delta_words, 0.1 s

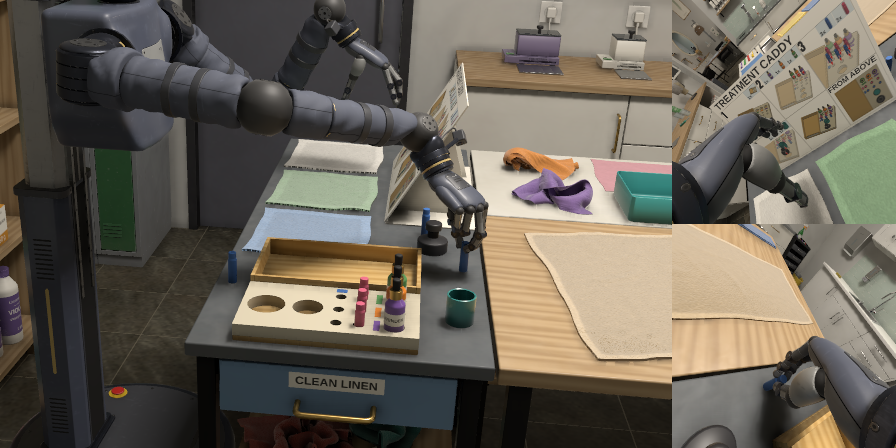R 262 627 1468, 5 100 -5, 71 -7 -70, 5, tips 15 35 124, 24 53 125, 6 56 125, -10 41 58, -21 41 53. L 99 489 1979, 0 100 0, -99 0 11, 96, tips 15 12 123, 21 -106 124, 4 -106 125, -12 -107 122, -28 -104 102. Base. Camera 689, 1 38 93, 100 -4 0

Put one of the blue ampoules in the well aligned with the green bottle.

R left 1 up 19 close 5t501510497i499495498m500494497r499501498l500501499 L right 0 B500500500
